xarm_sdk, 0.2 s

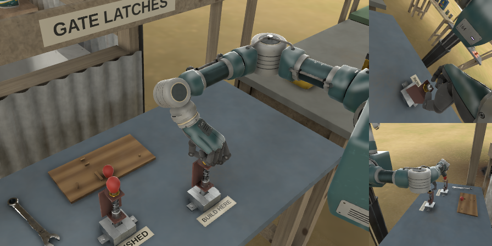R 415 35 155, 0 2 -100, -98 -21 0, 17, tips 17 24 107, 17 70 108, 7 44 74, -10 40 66, -22 39 60. Base. Camera 103 683 837, 41 -68 -61, -84 -55 5
arm.set_servo_cartesian([415.3, 35.0, 154.7, -179.8, 1.2, -78.1])
arm.set_gripper_position(153)
arm.move_thumb(17.1, 24.3, 106.9)
arm.move_index(16.9, 69.7, 107.8)
arm.move_middle(6.5, 43.5, 73.9)
arm.move_ring(-10.0, 40.1, 66.3)
arm.move_little(-21.6, 39.3, 59.5)
base.move(0.0, 0.0, 0.0)

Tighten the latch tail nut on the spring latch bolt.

arm.set_servo_cartesian([414.2, 33.9, 154.4, -179.7, 0.3, -48.1])
arm.set_gripper_position(154)
arm.move_thumb(17.1, 24.4, 106.8)
arm.move_index(17.7, 70.0, 107.8)
arm.move_middle(5.7, 43.4, 73.3)
arm.move_little(-20.8, 39.2, 58.8)
base.move(0.2, 0.0, 0.0)
